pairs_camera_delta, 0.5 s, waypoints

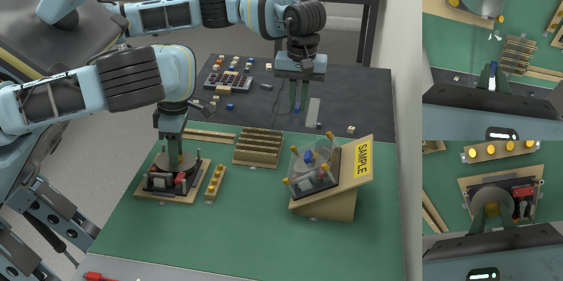R -81 35 1340, 1 86 51, -15 51 -85, 31. L 201 -84 1355, 1 86 51, -97 -11 20, 13. Base. Camera 765, 0 -86 -51

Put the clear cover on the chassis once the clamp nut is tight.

R: position x=+0 y=+0 z=+0 rotation rx=+0.2 ry=+38.6 rz=+23.0 grip=-31 | L: position x=+0 y=+0 z=+0 grip=-13
